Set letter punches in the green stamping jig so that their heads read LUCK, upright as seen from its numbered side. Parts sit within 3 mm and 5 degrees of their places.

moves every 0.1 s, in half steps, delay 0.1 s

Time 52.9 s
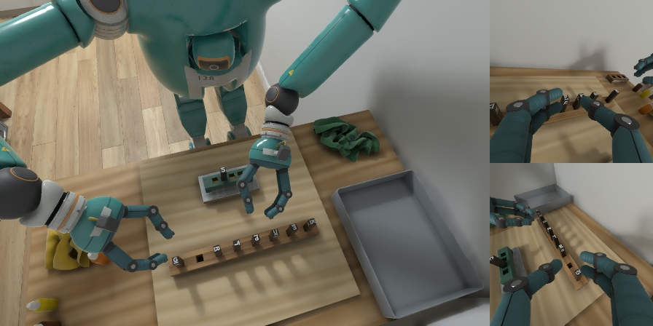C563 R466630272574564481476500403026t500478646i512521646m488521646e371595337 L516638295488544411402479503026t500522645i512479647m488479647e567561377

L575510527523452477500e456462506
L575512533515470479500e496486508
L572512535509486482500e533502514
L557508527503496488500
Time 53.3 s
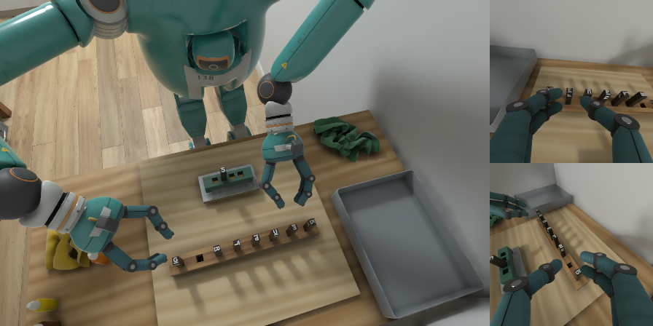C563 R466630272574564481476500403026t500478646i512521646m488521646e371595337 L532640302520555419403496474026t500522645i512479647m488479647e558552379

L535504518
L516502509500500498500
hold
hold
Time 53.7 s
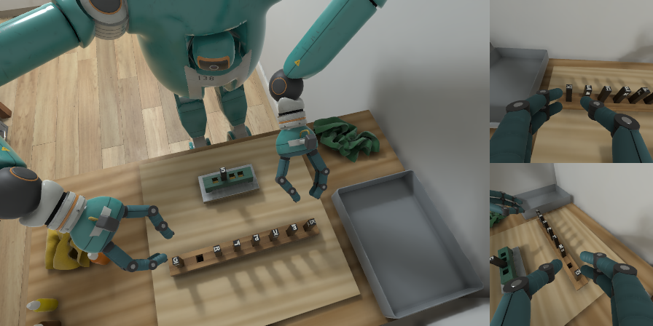C563 R466629272574564481476500403026t500478646i512521646m488521646e371595337 L539641305523555420404500473026t500522645i512479647m488479647e564552381

L500500500
hold
Le482490499
Le464480498
Le462476500
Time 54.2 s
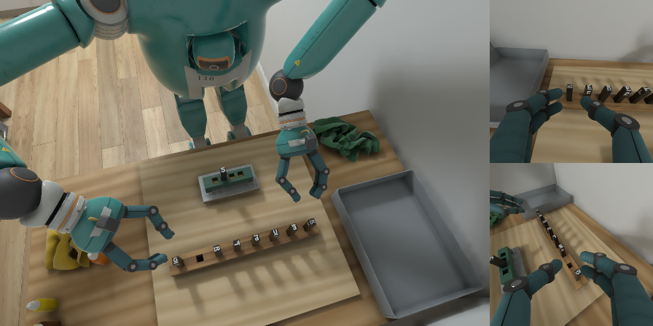C563 R466630272574564481476500403026t500478646i512521646m488521646e371596337 L539641305523555420404500473026t500522645i512479647m488479647e563551381

hold
hold
hold
hold
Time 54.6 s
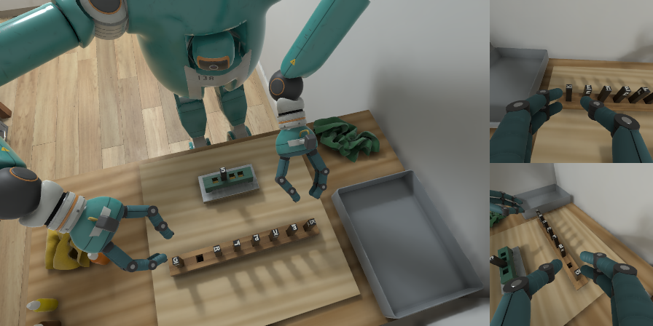C563 R466630272574564481476500403026t500478646i512521646m488521646e371595337 L539641305523555420404500473026t500522645i512479647m488479647e558548381

hold
L503502488t500499500i500501500
L507506476t500496499i500504499m500503499e514518493
L514512461500498500500t500497500i500504500m500503500e529534487
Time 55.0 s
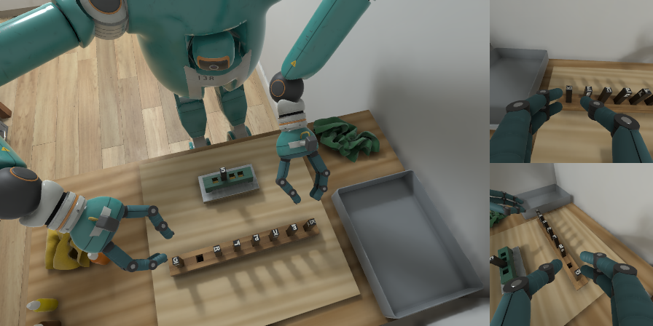C563 R466630272574564481476500403026t500478646i512521646m488521646e371595337 L539641303523555420404500473025t500522645i512479647m488479647e558549381

L520518451t500497499i500503499m500503499e539548484
L518526455500498500500t500493497i500506498m500506498e525546481
L514538467t500498500i500502500m500501500
L505538480t500495499i500504499m500503500
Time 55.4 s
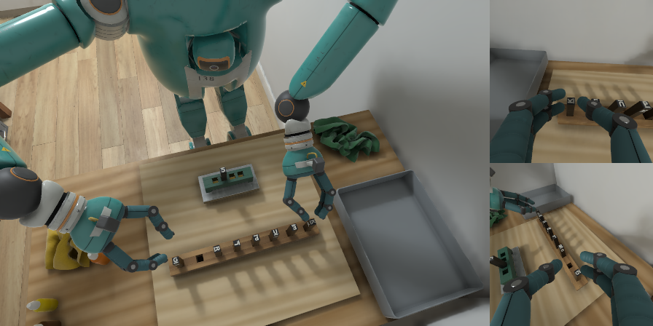C563 R466630272574564481476500403026t500478646i512521646m488521646e371596337 L543647294524556420404500472015t500516644i512485645m488484645e564557377

L500526492t500503502i500498501m500498501
L500524502m500499501
L500518502i500497501
L500510500
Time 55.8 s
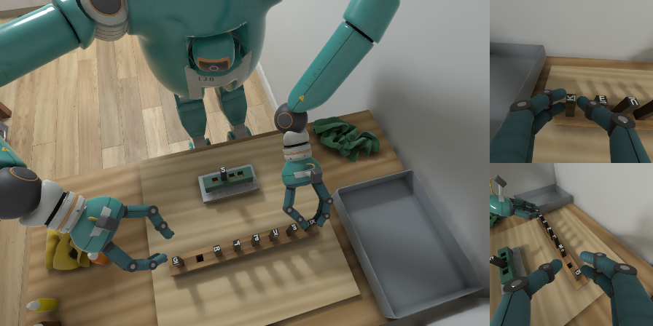C563 R466630272574564481476500403026t500478646i512521646m488521646e371596337 L543652293524555420404500472017t500517645i512484646m488483646e564563374

hold
hold
Lt500496500i500504500m500504500
Lt500495500i500505500m500505500
Lt500495500m500505500
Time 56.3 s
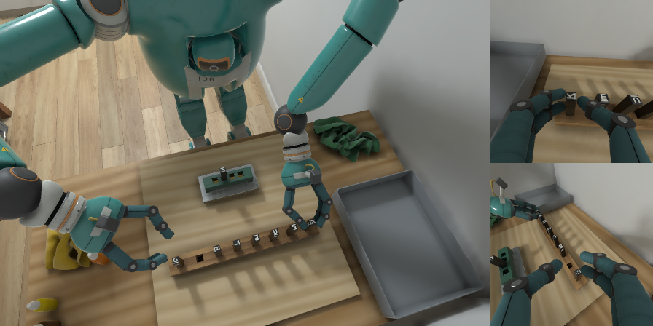C563 R466630272574564481476500403026t500478646i512521646m488521646e371596337 L543653292524555420404500472015t500516645i512484647m488484647e564564374

Lt500498500i500505500m500505500
Lt500497499i500502499m500502499
Lt500492496i500505497m500505497
Lt500487494i500509496m500509496
Lt500487494
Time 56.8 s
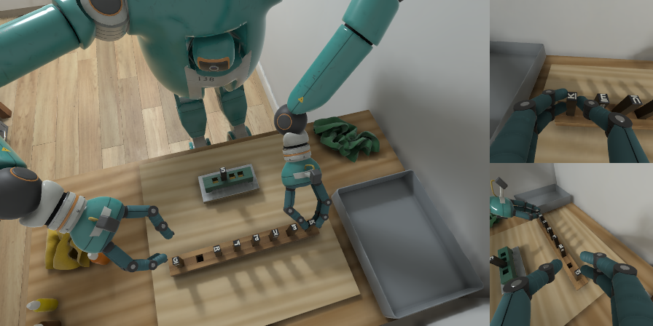C563 R466630272574564481476500403026t500478646i512521646m488521646e371596337 L543653292524555420404500472011t500514646i512487647m488487647e564564374

L500498500
L500490500m500510496
L500478500
L500466500i500510496
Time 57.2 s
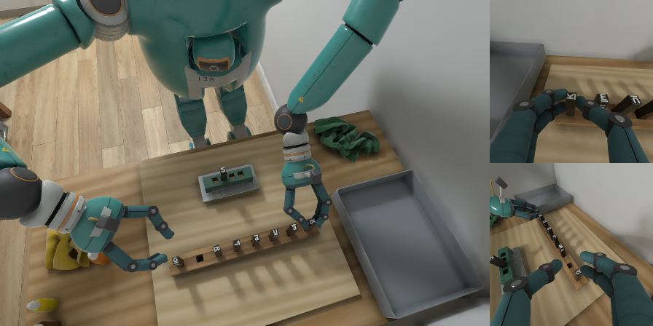C563 R466630272574564481476500403026t500478646i512521646m488521646e371596337 L543653292524555420404500472009t500513645i512487646m488487646e564564374

L500456500500502500500
L500444502500512500500
L498436504500526500500
L483430511500540500500
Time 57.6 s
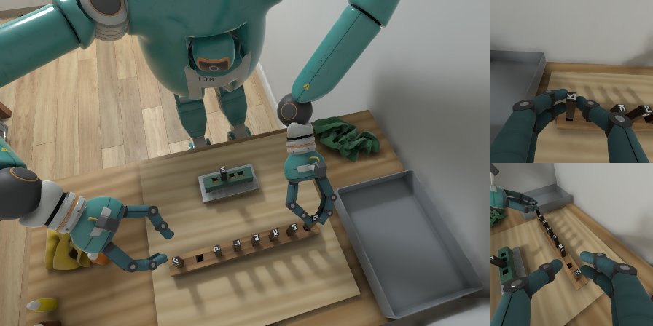C563 R466630272574564481476500403026t500478646i512521646m488521646e371596337 L543643292521555419403500475009t500513645i512487646m488487646e565557378

L465430520500550500500
L447446530500556500500
L434466535500560502500
L428484535500562502500
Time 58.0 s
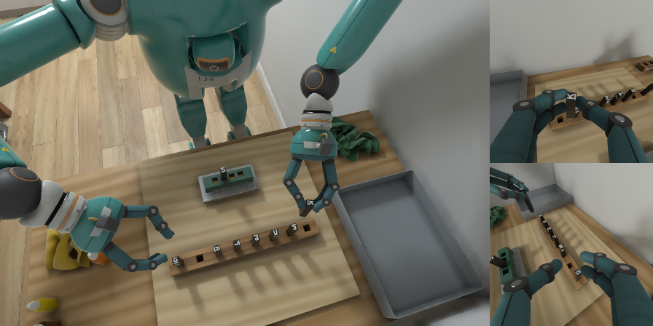C563 R466630272574564481476500403026t500478646i512521646m488521646e371596337 L535629297492555417401500510009t500513645i512487646m488487646e574548391

L428494533498564500500
L428498533498564500500
L428500535500564502500
L424500535500562502500e529548487
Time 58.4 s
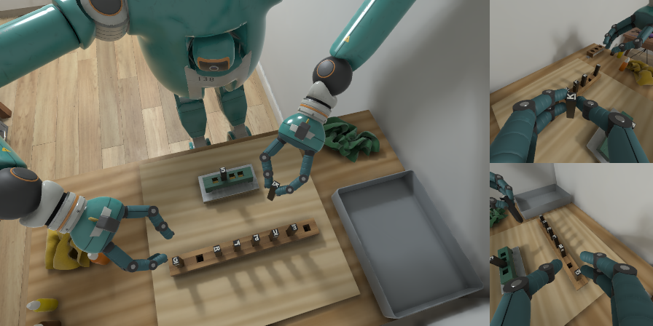C563 R466630272574564481476500403026t500478646i512521646m488521646e371596337 L519627305454555430416500555009t500513645i512487646m488487646e583553395

Re500498502 L422500536500562500500e523562477
L424500535500558500500e517566473
L432506533500550500500e506564466
L439498529500540502500e495546470
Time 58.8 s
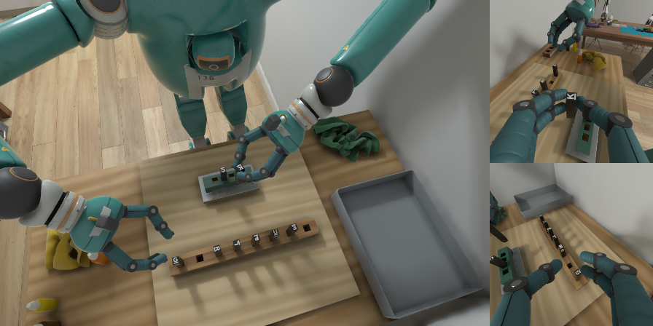C563 R466630272574564481476500403026t500478646i512521646m488521646e371596337 L502627313428555458449500586009t500513645i512487646m488487646e588565390

L447496524500530500500e491536474
L461498516500520500500e491522482
L477502511500510502500e493514488
L490500506500504502500e498506496
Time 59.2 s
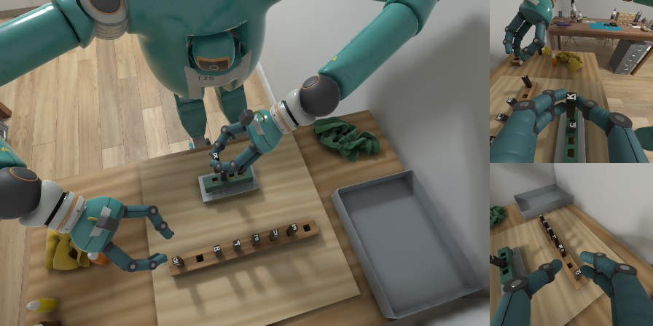C563 R466630272574564481476500403026t500478646i512521646m488521646e371596337 L490627319420555476471500596009t500513645i512487646m488487646e586573385

hold
hold
hold
L500508500
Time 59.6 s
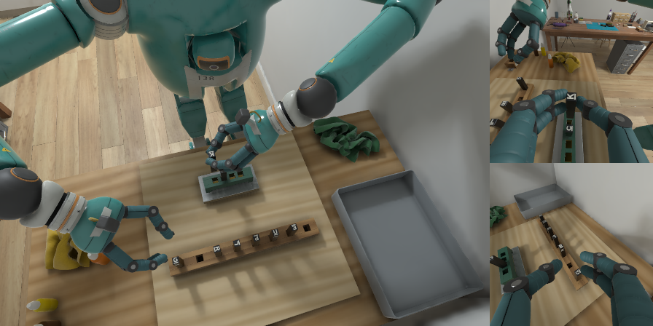C563 R466630272574564481476500403026t500478646i512521646m488521646e371596337 L489627319419555477473500596009t500513645i512487646m488487646e586574384

L498520500
L498538500498496498500
L498550500496494498500e504526494
L498552502498494500500
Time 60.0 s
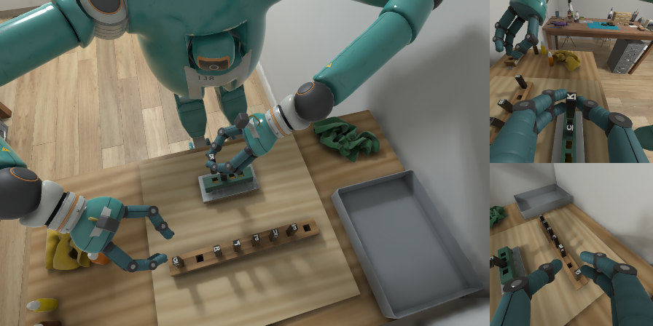C563 R466630272574564481476500403026t500478646i512521646m488521646e371596337 L488632319420555476472501596009t500513645i512487646m488487646e586576383

L500544500
L500532500
L500524500
L500520500
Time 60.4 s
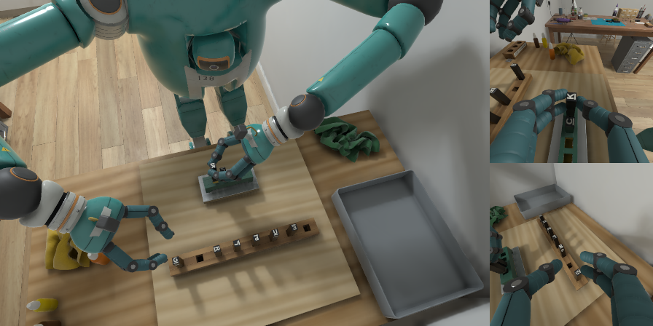C563 R466630272574564481476500403026t500478646i512521646m488521646e371596337 L488641319421555473469502595009t500513645i512487646m488487646e586582382

L500522500
L500522500
L500520500
L500518500
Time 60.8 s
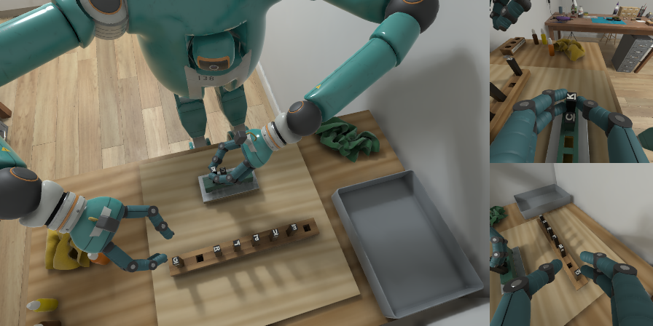C563 R466630272574564481476500403026t500478646i512521646m488521646e371596337 L488646319421555473469502595009t500513645i512487646m488487646e586586381

L500516500e502518498
Le502514500
hold
hold
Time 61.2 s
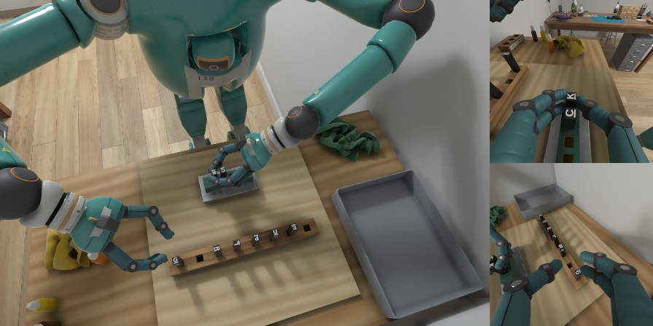C563 R466630272574564481476500403026t500478646i512521646m488521646e371596337 L488649319421555473469502595009t500513645i512487646m488487646e586589381

hold
R504504502500500502500 Lt500492497i500507498m500507498
R508506508500502506500 L500496500t500497499i500503499m500502499
R513510515497502514500 Lt500501500i500499500m500499500
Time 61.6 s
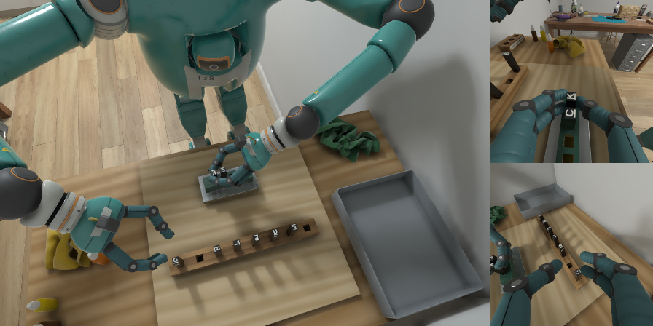C563 R466630273574565481476500403026t500478646i512521646m488521646e371596337 L488649319421555473469502595009t500513645i512487646m488487646e586589381

R519514519495504520500 L500496500t500502500i500498500m500498500
R527518521491508524500 L502490500t500503500i500497500m500497500
R531516521487512523500 L504478500t500504500i500496500m500496500
R535508522483516521500 L508458502t500512500i500488500m500488500
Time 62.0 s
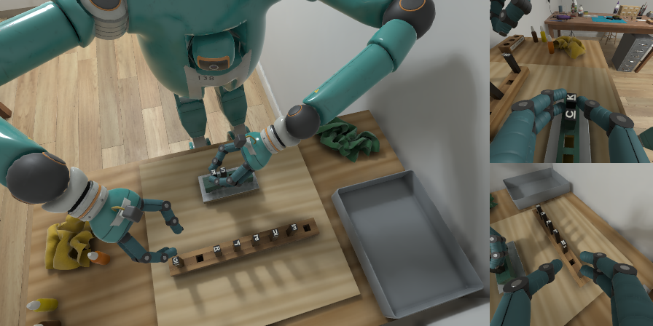C563 R470633276564573476473493404026t500478646i512521646m488521646e373593335 L488648319421555473469502595014t500516645i512485647m488485646e587588381

R537504520481520517500 L514440499t500520500i500481500m500481500
R537498516479524511500 L535428482500500498500t500522500i500478500m500478500
R539498514480526503500 L556424463502498496500
R539498514482530497500 L572432447502496494500
